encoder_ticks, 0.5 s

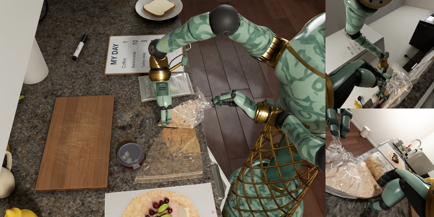R joints 138 10 -50 102 -109 70 44, 362 -324 22, 0 0 -100, 71 71 0, 45, tips 12 10 104, 18 68 105, 3 69 105. L joints 89 -12 59 118 -33 76 -61, 254 -219 59, 38 -79 -48, -21 44 -87, 0, tips 13 -38 105, 18 -46 107, 3 -40 105. Torso joints 650. Camera 792 71 779, -45 -43 -78, -66 75 -2
3614,2157,1478,3213,812,2846,2554,45,12,10,104,18,68,105,3,69,105,3065,1911,2723,3395,1674,2915,1358,0,13,-38,105,18,-46,107,3,-40,105,650

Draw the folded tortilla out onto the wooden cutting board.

3601,2166,1488,3215,824,2834,2539,45,13,10,104,17,68,105,3,68,105,3065,1910,2724,3392,1674,2912,1359,0,14,-55,98,17,-32,101,4,-36,102,650
